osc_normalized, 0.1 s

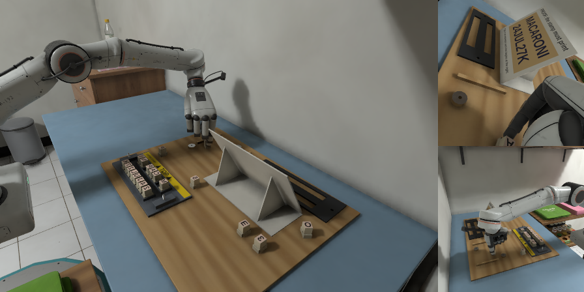R 763 -79 46, 0 0 -100, -37 -93 0, 6, tips 22 45 177, 23 83 178, 9 62 104, -14 57 93, -30 56 84. Base. Camera 295 -806 511, 51 71 -49, 81 -58 0

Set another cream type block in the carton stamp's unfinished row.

[-0.015, -0.009, 0.070, 0.000, -0.001, -0.028, 1.00, 0.000, 0.000, 0.000, 0.000, 0.000, 0.000, 0.000, 0.007, -0.007, 0.000, 0.000, 0.000, 0.000, 0.000, 0.000, 0.000, 0.000, 0.000]
